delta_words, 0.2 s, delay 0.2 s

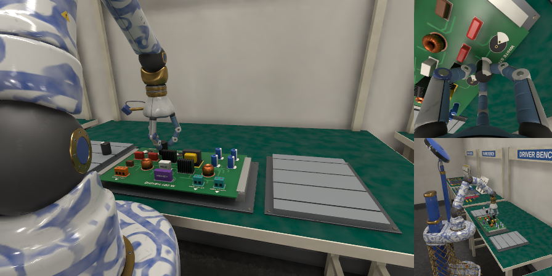R -148 234 633, 0 100 0, 26 0 97, 29, tips 0 -22 145, 19 13 146, -20 12 145. Base. Camera 299, -1 33 94, 100 4 0

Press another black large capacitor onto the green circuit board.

R up 15 open 1t500500500i501501500m499501500 B500500500
